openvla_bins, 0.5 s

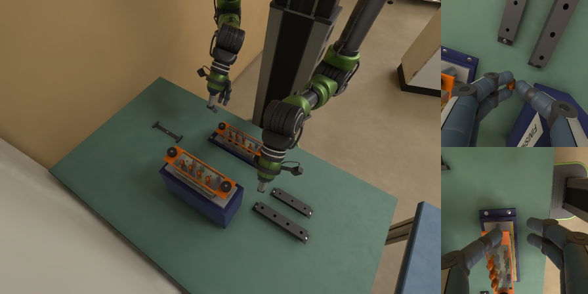R -6 -155 844, 2 53 85, 54 -72 43, 30, tips 0 -24 146, 12 23 146, -12 23 147. L 130 104 694, 3 51 86, -35 81 -47, 1, tips 0 9 146, 12 -10 147, -12 -9 147. Base. Camera 763, -2 -53 -85

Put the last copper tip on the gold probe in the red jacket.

128 128 128 128 128 128 61 128 128 128 128 128 128 128 128 128 116 45 162 132 142 147 0 128 128 128 128 128 128 128 128 128 128 128 128
